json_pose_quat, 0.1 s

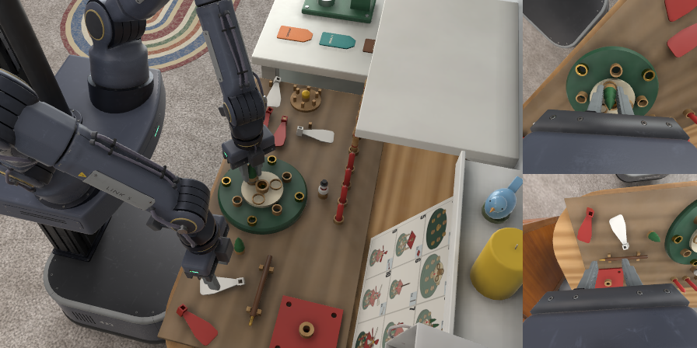R 451 -291 156, 14 0 -99, 0 100 0, 44. L 431 11 67, 3 -2 -100, 72 70 1, 23. Base. Camera 672 -711 1106, -17 56 -81, 97 25 -3
{"right": {"position": [0.451, -0.291, 0.156], "rotation": [0.069, 0.000, 0.998, -0.001], "gripper": 0.044}, "left": {"position": [0.431, 0.011, 0.067], "rotation": [0.019, 0.388, 0.921, -0.003], "gripper": 0.023}, "base": [0.000, 0.000, 0.000]}

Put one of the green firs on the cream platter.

{"left": {"position": [0.431, 0.011, 0.061], "gripper": 0.018}}
